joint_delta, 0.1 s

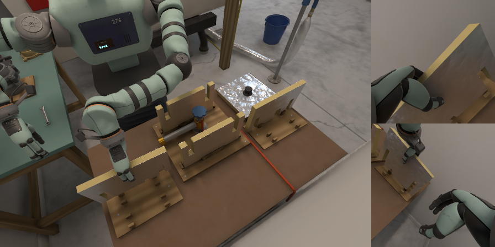R joints 67 100 -58 132 88 -63 68, 442 -297 251, 0 0 -100, 98 18 0, 36, tips 12 15 105, 18 64 105, 3 64 105. L joints 82 8 -57 67 64 -106 107, 583 -89 176, 1 0 -100, -99 -10 -1, 17, tips 12 -26 104, 17 -55 106, 3 -55 106. Torso joints 238. Base. Camera 857 32 725, -56 16 -81, 36 93 -6

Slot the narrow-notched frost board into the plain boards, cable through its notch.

R500500500500500499500501t500500500m500501500 L515549541577561457444485t500496499i500502500m500502499
